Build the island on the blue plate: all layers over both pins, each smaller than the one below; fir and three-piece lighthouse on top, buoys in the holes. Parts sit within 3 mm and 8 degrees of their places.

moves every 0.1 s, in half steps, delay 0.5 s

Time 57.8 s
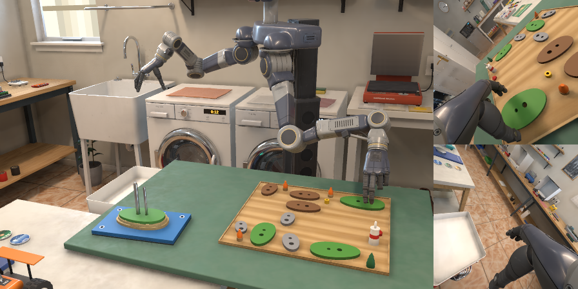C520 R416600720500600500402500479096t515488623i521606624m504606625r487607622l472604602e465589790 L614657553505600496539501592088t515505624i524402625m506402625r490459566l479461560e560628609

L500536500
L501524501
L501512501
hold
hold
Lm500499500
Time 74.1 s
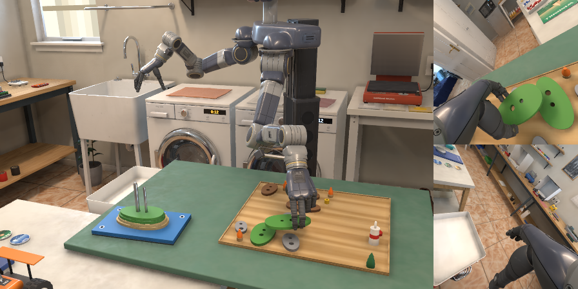C520 R416600720500600500402500479096t515488623i521606624m504606625r487607622l472604602e465589790 L540653512506600498497502600059t515494624i524417626m506422625r490458556l478458551e529627612

L394504573501480501500
L395504572501480501500
L395506572501480501500
L395504572501482501500
L397502570501482501500
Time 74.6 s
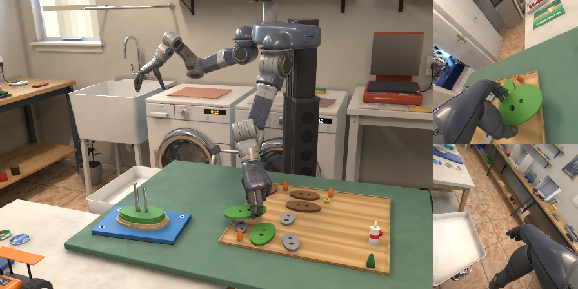C520 R416600721500600500402500479096t515488623i521606624m504606625r487607622l472604602e465589790 L511654532505600499479502598059t514494624i524417626m506421625r490458556l478458551e523633628

L398504572501480501500
L396504573501480501500
L398504572501482501500
L404504567500482500500
L417508557499484501500
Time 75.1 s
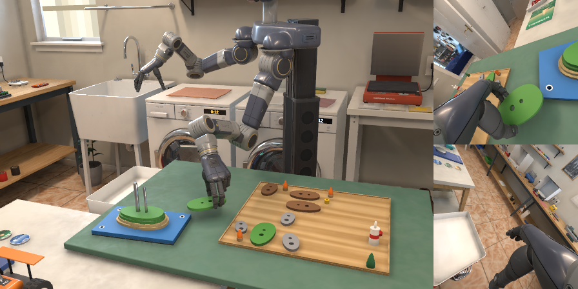C520 R416600721500600500402500479096t515488623i521606624m504606625r487607622l472604602e465589790 L482656552504600500461502592059t514494624i524417626m506421625r490458556l478458551e515632636

L445520538500490503500
L476532518501496501500
L494530505
L501522501
L503516500t503473497r500499500
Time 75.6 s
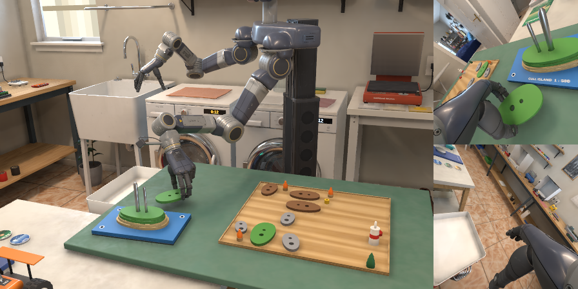C520 R416600721500600500402500479096t515488623i521606624m504606625r487607622l472604602e465589790 L457657569504600500447502585059t514494624i524417626m506421625r490458556l478458551e504625639

L503514500
L503508500
hold
hold
L501500499
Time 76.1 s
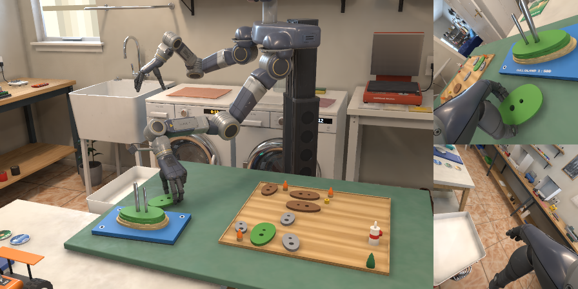C520 R417600721500600500402500479096t515488623i521606624m504606625r487607622l472604602e465589790 L451664573503600500444501583059t514494624i524417626m506421625r490458556l478458551e500622639

hold
hold
hold
L503498500
hold
hold
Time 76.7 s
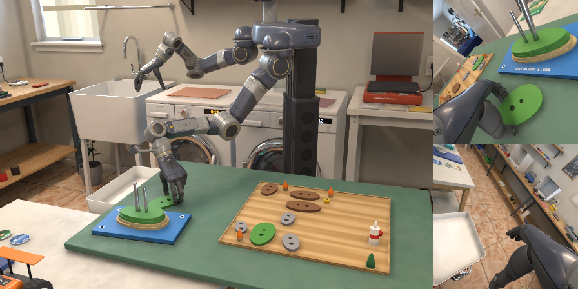C520 R416600721500600500402500479096t515488623i521606624m504606625r487607622l472604602e465589790 L451665573503600500444501583059t514494624i524417626m506422625r490457556l478458551e500622639

hold
Lt502475497i499512498
L503502500t501488500i500506500m500506499
L503504500t500501500i500499500m500500501
Lt500502500i500498500m500498500
L501500501t500502500i500497500m500497500
L501484501t500503500i500496500m500496500
L501464501500504500500t500508500i500492500m500487500r500502502l500501502
L500452500500526500500t500507500i500491500m500486500r500503504l500501503
L499454499500550500500t500503500r500502507l501502506
L500470497500562500500l500501504
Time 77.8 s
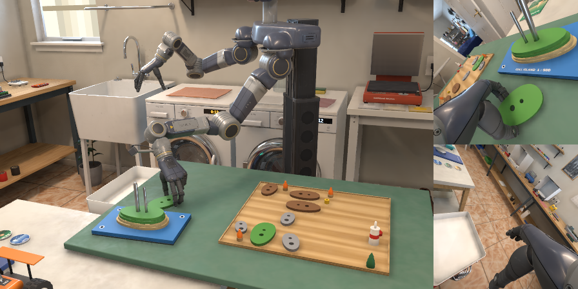C520 R417600721500600500402500479096t515488623i521606624m504606625r487607622l472604602e465589790 L451665573503600500444501583063t515496624i524415625m506420625r490457556l478458551e500622639

L500486497501564501500r500500504
L499494499500566500500t500499500r500500502l500500502
L499496499500566500500r500500502
L499496499500566500500r500500502
L499496499501566501500l501500501
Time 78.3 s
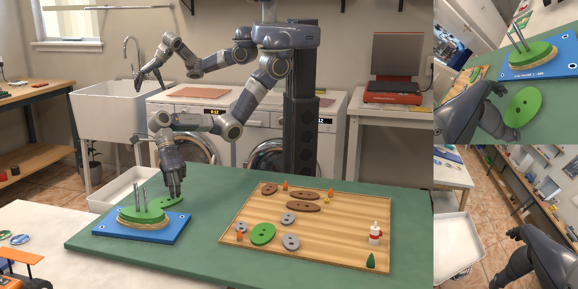C520 R417600721500600500402500479096t515488623i521606624m504606625r487607622l472604602e465589790 L451655572503600500473501596083t515503624i524405626m506405625r490460562l478460556e505627641

L500496497501566501500r500500501
L500494497499566501500l500500501
L499496499499566501500
L497496497500566500500l500501501
L499496499500568500500
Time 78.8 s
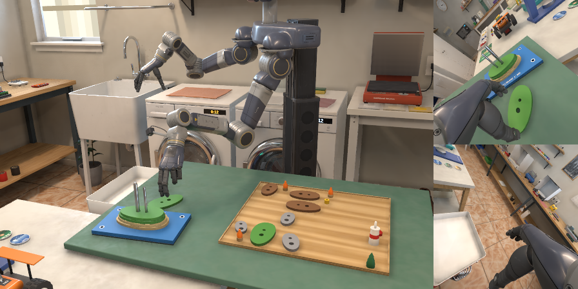C520 R416600721500600500402500479096t515488623i521606624m504606625r487607622l472604602e465589790 L450654572503600498529501596082t515502624i524405626m506405625r490460565l478460558e514632642

L499494499501568501500
L499494499501566501500
L499496499500566500500
L499496499500566500500
L499494499501566501500
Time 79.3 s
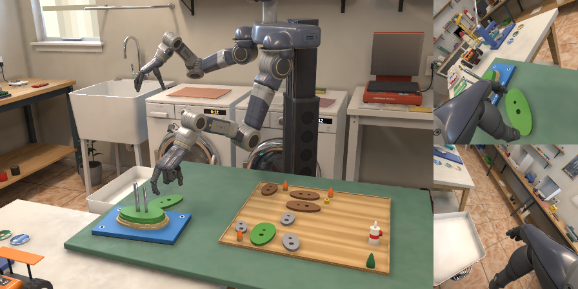C520 R416600721500600500402500479096t515488623i521606624m504606625r487607622l472604602e465589790 L449654571501600497584501554082t515502624i524405626m506405625r490460566l478461559e519634636

L499494499500568503500
L500494497499568501500
L500496497500566500500
L499498499500566500500
L499506499500566500500
